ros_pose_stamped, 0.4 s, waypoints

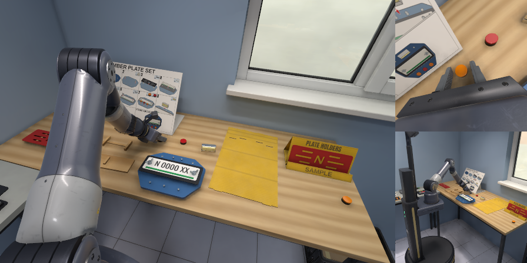R 691 110 822, 65 -30 -70, -43 -90 -1, 43. Base. Camera 3 -216 1426, 78 17 -60, 25 -97 5
pose: {position: {x: 0.6913, y: 0.1104, z: 0.8217}, orientation: {x: 0.900, y: -0.203, z: 0.377, w: 0.081}}
gripper: {position: 0.0432}
base: {forward: 0.0000, left: 0.0000, turn_left: 0.000}

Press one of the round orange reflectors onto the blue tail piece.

pose: {position: {x: 0.6912, y: 0.1105, z: 0.8217}, orientation: {x: 0.900, y: -0.203, z: 0.376, w: 0.080}}
gripper: {position: 0.0025}
base: {forward: 0.0000, left: -0.0001, turn_left: 0.000}
